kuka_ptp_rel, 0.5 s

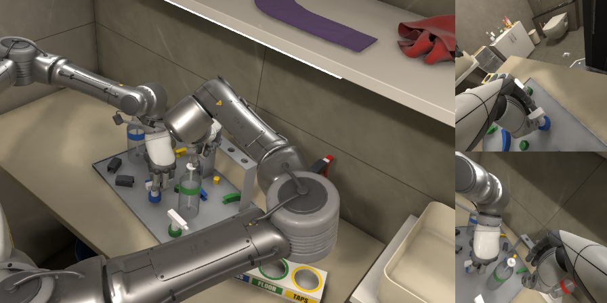R joints 96 44 -76 103 -114 62 -118, 598 49 253, 8 6 -99, 88 46 10, 26, tips 15 29 134, 25 72 135, 7 71 136, -11 43 71. L joints 64 61 -66 112 102 -63 -45, 563 178 85, 3 12 -99, 21 97 12, 11, tips 16 -37 134, 26 -64 135, 6 -64 135, -11 -45 63. Torso joints 716. Base. Camera 29 -606 976, 55 55 -63, 76 -65 10

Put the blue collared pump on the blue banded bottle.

R: GRIP(26.2)
L: PTP_REL {A1 5.18, A2 10.32, A3 2.87, A4 6.24, A5 -0.81, A6 3.36, A7 23.65}
L: GRIP(0.0)
L: SET_ring({ring_x 0.0, ring_y -1.6, ring_z -1.5})
